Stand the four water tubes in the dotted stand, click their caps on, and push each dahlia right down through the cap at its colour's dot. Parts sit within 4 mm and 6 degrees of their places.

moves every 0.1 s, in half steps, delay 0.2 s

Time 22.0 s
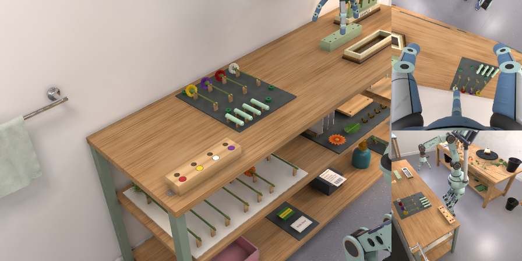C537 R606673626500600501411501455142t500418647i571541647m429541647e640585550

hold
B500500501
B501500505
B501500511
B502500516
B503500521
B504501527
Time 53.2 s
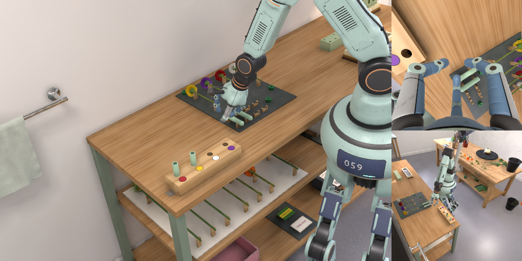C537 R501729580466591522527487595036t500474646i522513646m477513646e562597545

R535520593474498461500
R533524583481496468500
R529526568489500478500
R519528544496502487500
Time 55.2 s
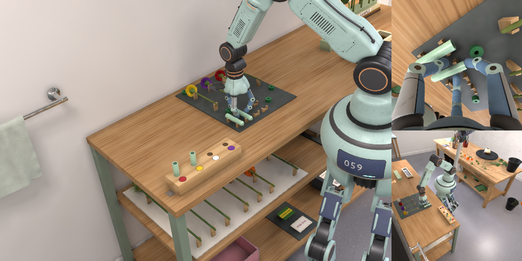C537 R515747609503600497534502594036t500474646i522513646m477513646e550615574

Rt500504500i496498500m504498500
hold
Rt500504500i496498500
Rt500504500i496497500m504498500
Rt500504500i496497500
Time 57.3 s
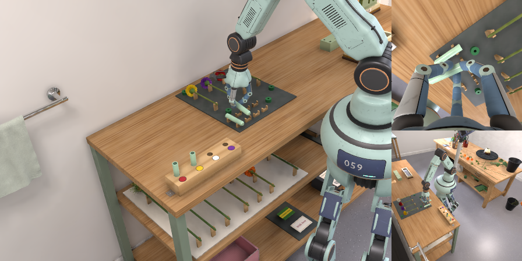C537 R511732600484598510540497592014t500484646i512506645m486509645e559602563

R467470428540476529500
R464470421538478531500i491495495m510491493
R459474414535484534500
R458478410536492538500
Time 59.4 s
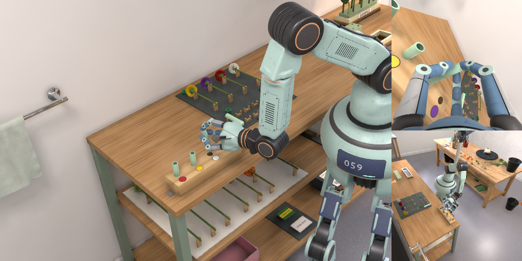C537 R484721542423522560544450575014t500484646i511506645m486508645e546622504

R500514500
R500510502502500500500t499511495i493495496m510490494
R500508502504500503500
R505512497509500510500
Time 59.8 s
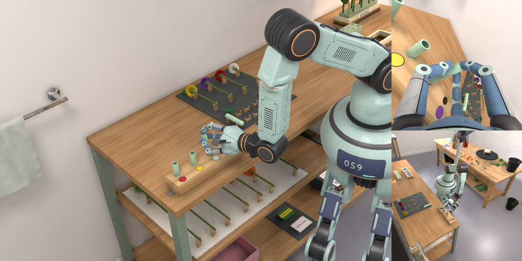C537 R483725542423522560544452575014t500484646i511506645m486508645e544625504

R510518491513500516500
R512526490515500519500
R510530491513500516500
R507528495508500512500
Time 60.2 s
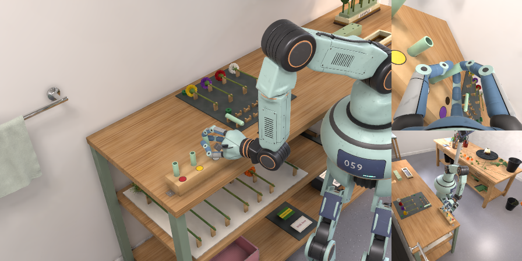C537 R484728542422513561548450572014t500484646i511506645m486508645e541633500

R505524497505500507500
Rt499511494i494495496m510489493
R502504498
hold
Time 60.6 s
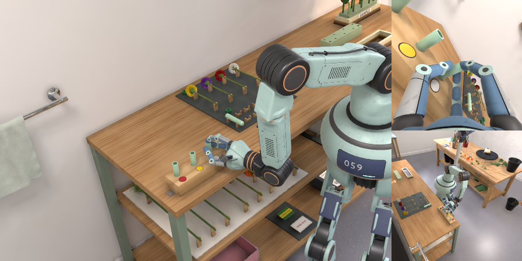C537 R486733540421502561552450569014t500484646i511506645m486508646e537645496

R500500500
Rt499511495i495495497
hold
Rt500505498i497498499m505494497
R500496500t500500499i499500500m500500501
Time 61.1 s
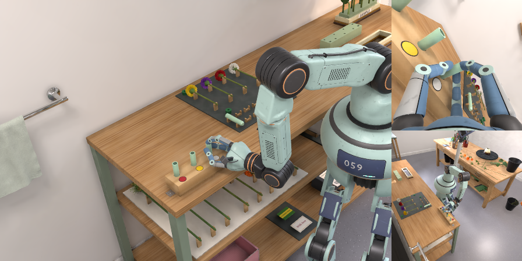C537 R486734540421502561553450569014t500484645i511506645m486508645e537646496

Rt500498500i502501500m498501500
R502496498t500496500i504502500m496502500
R507490493t500493500i510506500m494504499
R514478486t500492500m493504500
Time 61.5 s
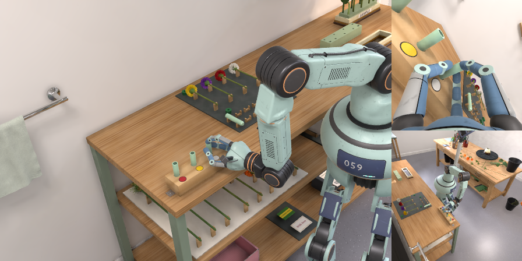C537 R486733540421502561553450569017t500482646i512506646m485509646e537645496

R523460486495496495500t500496501m496503501
R526442490486492488500i503502501
R525448510475492480500
R520472540466498470500
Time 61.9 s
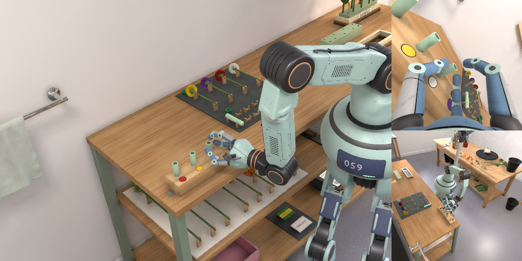C537 R489728538420504560551450570034t500474646i521512646m478512646e541639495

R516494559461502463500
R515504567458504463500
R515510569457504465500
R514512575458504463500
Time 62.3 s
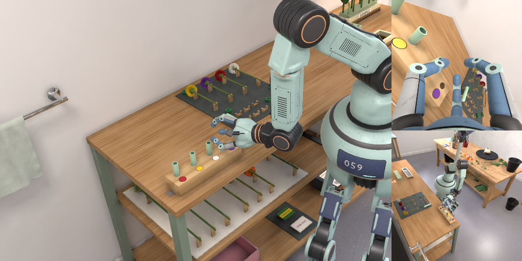C537 R494722545423534554539458582035t500474647i522512647m478513647e550615507

R515514580458504461500
R515514584460504459500
R515514582462508461500
R513514579461516463500
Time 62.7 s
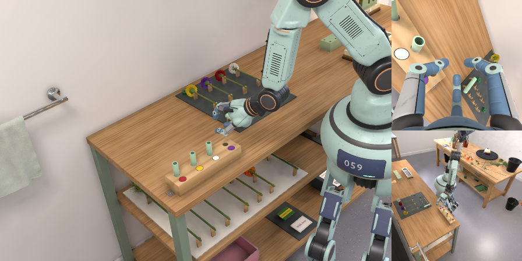C537 R497726561438568540532475591035t500474647i522512647m478513647e559600528

R514516575461520465500
R512516575459520467500
R512516575463514466500
R514518577468500462500
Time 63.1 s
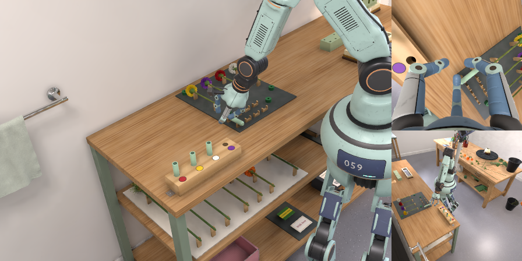C537 R500729576460588526535489593035t500474647i522512647m478513647e561597544

R514522575474490461500
R512526573482488465500
R511530557490492474500
R507530530496496487500
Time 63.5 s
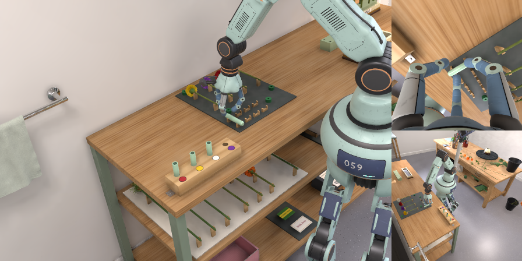C537 R503733595491600501538502593035t500474647i522512647m478513647e555605560

R503522509
R500510502
R500504500
hold
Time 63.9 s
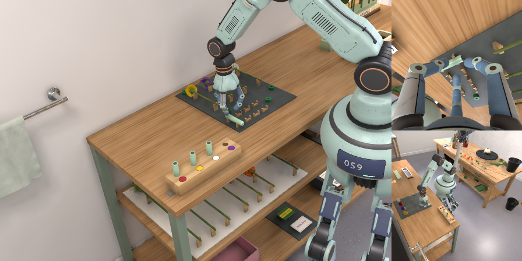C537 R505739603504600497534502594035t500474647i522512647m478513647e550613568

hold
hold
R500510498
R500522498
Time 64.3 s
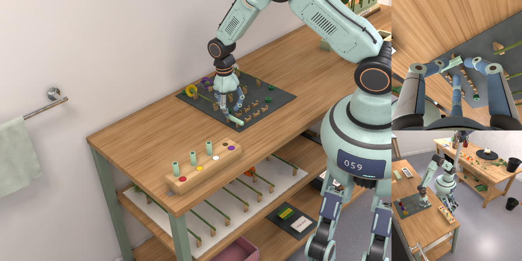C537 R505740603503600497534502594035t500474647i522512647m478513647e549613568

R502526498
R503524496
R505522495500502500500
R505518493
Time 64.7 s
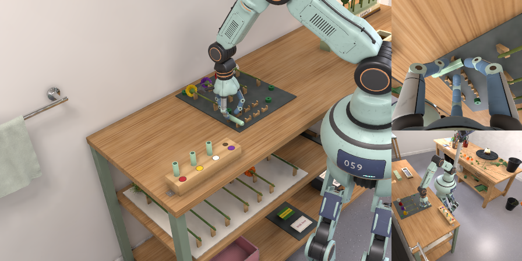C537 R506744602503600497534502594035t500474647i522512647m478513647e548615569

R505510495
hold
R500500500
hold
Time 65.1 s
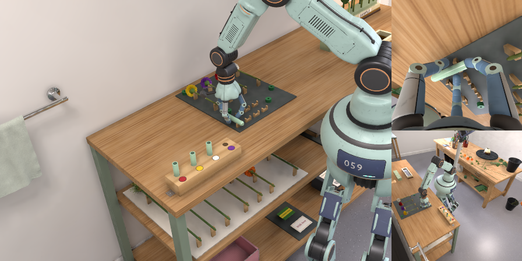C537 R507747601503600497535502594035t500474647i522512647m478513647e547616569

Rt500505500i496498500m504497500
hold
Rt500505500i496498500m505497500
Rt500505500i495498500m505497500
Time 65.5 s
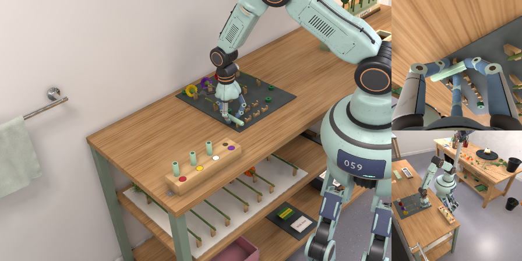C537 R507747601503600497535502594031t500477647i521512647m479512647e547616569

Rt500505500i496498500m505497500
Rt500505500i495497500m505497500
Rt500501499i498499499m502499499
Rt500505497i493496496m507496496
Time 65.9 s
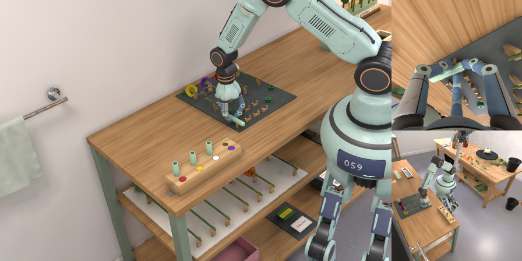C537 R507747601503600497535502594021t500482647i517510647m484509647e547616569

Rt500509495i489493493m512493493
Rt500511495i487493493m514492492
R500496500i489494494
R500482500
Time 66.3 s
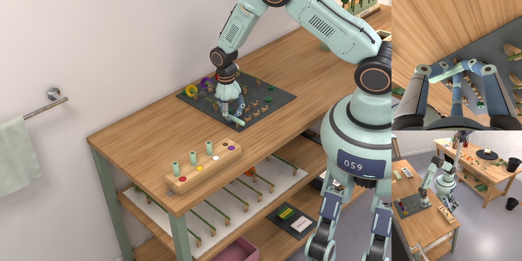C537 R507747601503600497535502594017t500483646i514508646m486508646e547616569

R498464498502502502500i490494495m512491493
R499450492506508513500
R501444484510516526500
R499446471517522533500
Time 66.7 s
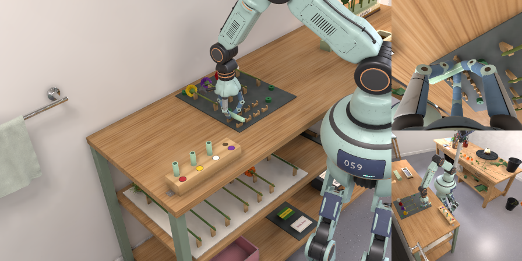C537 R506742601501600498536502593016t500484646i513508645m487509646e548614568

R496454461524520536500i490495495m511490493
R495462455533506534500
R494466450540490529500
R493468444542482525500
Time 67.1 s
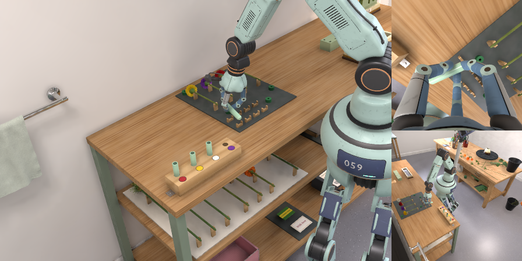C537 R505731594476596514548500588016t500484646i513508645m486509646e559601558

R491468442542482525500
R488470435543492532500
R487474433543502534500m511489493
R485480431543506532500
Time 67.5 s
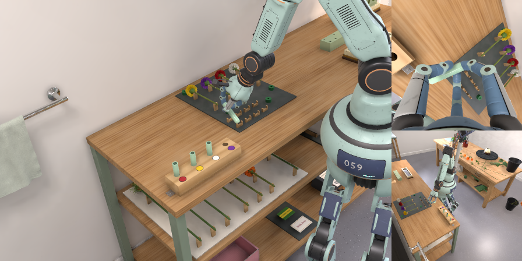C537 R503723583454581537540481590016t500484646i513508645m486508646e565595543

R485484433546508528500
R486490435548508526500
R486496437549506524500
R486504439545506520500
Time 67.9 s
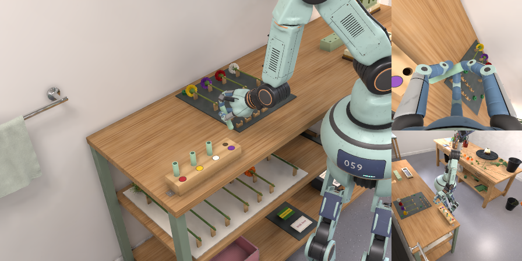C537 R500718568441552561550464579016t500484646i513508645m486508646e560600526

R487510445536504516500
R490518460521500510500t500511495i492495496m511489493
R493524479508498503500
R497518493
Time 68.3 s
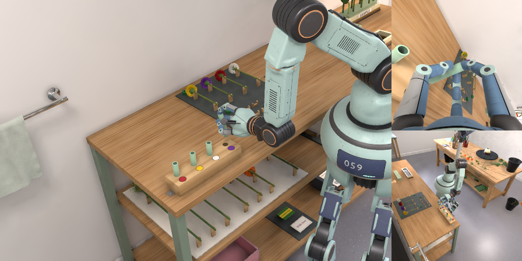C537 R498718556438524574559451565016t500484646i513508645m486508646e549616508

R498508498502500500500
hold
R500500500500500500500
R500500500
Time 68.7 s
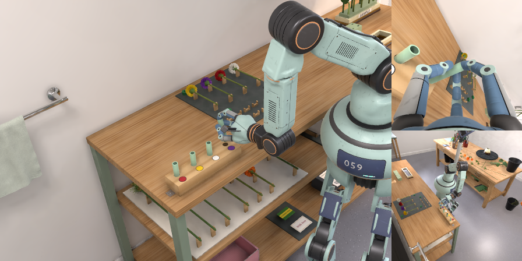C537 R497721554437522575559450564016t500484646i513508645m486508646e546621505

hold
hold
R500514500
R500526502
R500524500502500500500
